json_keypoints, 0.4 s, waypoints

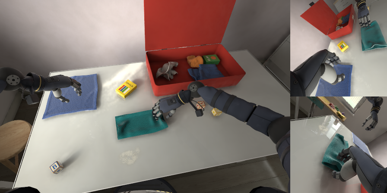R 457 -90 28, -4 17 -99, -19 97 17, 44, tips 15 17 124, 21 76 126, 4 76 125, -12 77 122, -28 79 110. L 488 322 167, 5 -5 -100, -69 73 -7, 40, tips 15 -19 124, 21 -74 126, 4 -74 125, -13 -75 122, -28 -76 109. Base. Head 0 54. Camera 123 0 666, 59 0 -81, 0 -100 0
{"right": {"points": [461.7, -109.7, 146.5, 463.0, -120.7, 22.8, 450.6, -58.5, 33.8], "thumb": [14.7, 17.0, 124.2], "index": [20.7, 76.3, 125.6], "middle": [3.9, 76.5, 125.1], "ring": [-12.3, 76.8, 121.6], "little": [-27.9, 79.1, 109.6]}, "left": {"points": [481.7, 327.8, 287.2, 467.0, 343.9, 165.4, 508.1, 300.5, 169.4], "thumb": [14.6, -19.3, 124.2], "index": [20.9, -74.1, 125.6], "middle": [3.7, -74.1, 125.1], "ring": [-12.8, -75.2, 121.6], "little": [-27.8, -76.3, 109.3]}, "base": [0.0, 0.0, 0.000], "head": [-0.001, 0.941]}

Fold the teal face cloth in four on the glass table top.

{"right": {"points": [461.2, -107.6, 133.0, 462.5, -118.7, 9.3, 450.2, -56.5, 20.3], "thumb": [14.6, 17.1, 124.3], "index": [20.8, 76.6, 125.4], "middle": [3.8, 76.4, 125.1], "ring": [-12.3, 77.0, 121.6], "little": [-28.0, 79.3, 109.6]}, "left": {"points": [481.7, 327.8, 287.1, 466.9, 344.1, 165.4, 508.1, 300.5, 169.4], "thumb": [14.7, -19.0, 124.2], "index": [20.8, -74.7, 125.5], "middle": [3.7, -74.1, 125.0], "little": [-27.7, -76.5, 109.3]}, "base": [0.2, 0.0, 0.000], "head": [-0.004, 0.940]}
